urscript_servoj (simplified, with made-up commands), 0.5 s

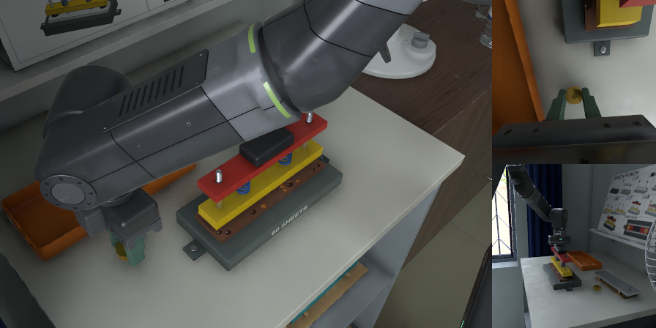R joints -31 49 74 0 57 -44, 582 236 25, 0 0 -100, -97 25 0, 27. Torso joints 427. Camera 273 478 576, 34 -59 -73, -85 -53 3
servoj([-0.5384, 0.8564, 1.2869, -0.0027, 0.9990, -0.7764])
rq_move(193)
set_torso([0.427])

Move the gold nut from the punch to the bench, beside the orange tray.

servoj([-0.5392, 0.8737, 1.2889, -0.0033, 0.9814, -0.7666])
rq_move(163)
